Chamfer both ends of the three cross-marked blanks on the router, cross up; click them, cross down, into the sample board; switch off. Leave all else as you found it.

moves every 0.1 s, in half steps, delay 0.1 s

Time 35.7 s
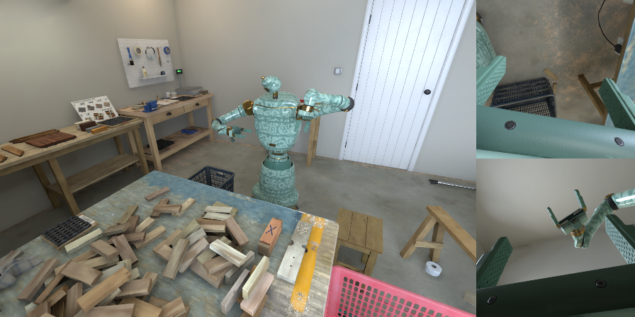C526 R514632616588500452548500588110e446639712 L594617575476596487430474433110e673583605

B505502500
B507502500
B509502500
B510503500
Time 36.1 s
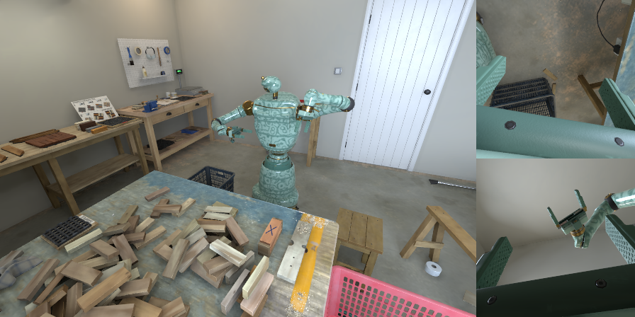C526 R513632614588500452548500588110e446639710 L593617572476596487430474433110e672583603

B511503500
B513504500
B515504500
B516505500
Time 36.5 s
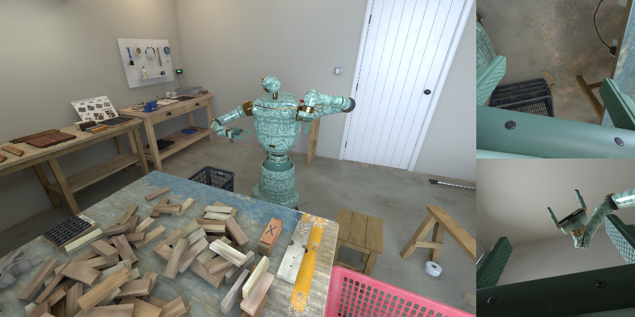C526 R512632609588500452548500588110e445639705 L592617568476596487430474433110e671583598

B517505500
B518505500
B519506500
B521506500
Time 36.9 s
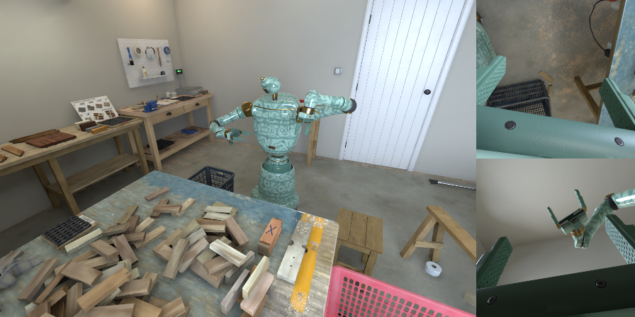C526 R510632602588500452548500588110e443639697 L591617560476596487430474433110e670583591

B522506500
B523507500
B524507500
B524507500
